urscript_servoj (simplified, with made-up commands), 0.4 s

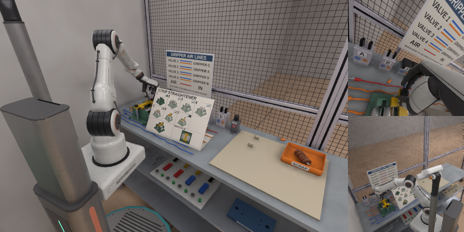R joints -24 25 97 -60 57 75, 686 161 141, 0 0 -100, 79 -62 0, 33, tips 22 40 176, 35 93 178, 9 95 178, -14 57 91, -31 56 81. Torso joints 571. Base. Camera -408 -561 640, 80 39 -45, 43 -90 -2
servoj([-0.4191, 0.4390, 1.6846, -1.0522, 1.0001, 1.3008])
rq_move(194)
set_thumb([0.022, 0.040, 0.176])
set_index([0.035, 0.093, 0.178])
set_middle([0.009, 0.095, 0.178])
set_ring([-0.014, 0.057, 0.091])
set_little([-0.031, 0.056, 0.081])
set_torso([0.571])
set_base([0.000, 0.000, 0.0000])

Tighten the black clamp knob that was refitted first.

servoj([-0.4270, 0.4243, 1.7053, -1.0406, 0.9571, 1.2751])
rq_move(176)
set_thumb([0.018, 0.032, 0.177])
set_index([0.033, 0.096, 0.178])
set_middle([0.009, 0.096, 0.178])
set_ring([-0.014, 0.057, 0.093])
set_little([-0.030, 0.055, 0.084])
set_base([0.000, 0.000, -0.0007])
